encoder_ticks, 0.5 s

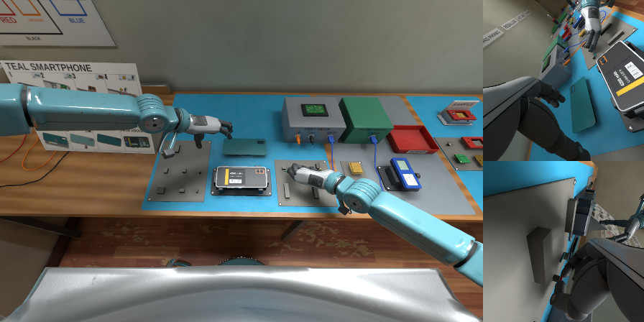R joints 12 50 -43 104 41 -10 -66, 472 -205 16, 82 -3 -58, 6 100 4, 3, tips 18 33 106, 18 58 108, 7 44 67. L joints 93 39 -116 97 75 -15 -7, 520 90 102, 23 -8 -97, -31 94 -15, 88, tips 15 5 125, 21 -98 126, 4 -98 125. Torso joints 306. Base. Head 0 58. Camera 138 0 586, 53 0 -85, 0 -100 0
2186,2616,1558,3236,2513,1940,1293,3,18,33,106,18,58,108,7,44,67,3105,2488,728,3157,2907,1873,1965,88,15,5,125,21,-98,126,4,-98,125,306,0,0,2048,2049,2708

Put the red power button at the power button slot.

2126,2591,1653,3355,2444,1824,1334,0,18,35,104,19,55,106,7,44,65,3105,2489,728,3158,2907,1873,1965,87,15,5,125,21,-98,126,4,-98,125,306,0,0,2048,2049,2706
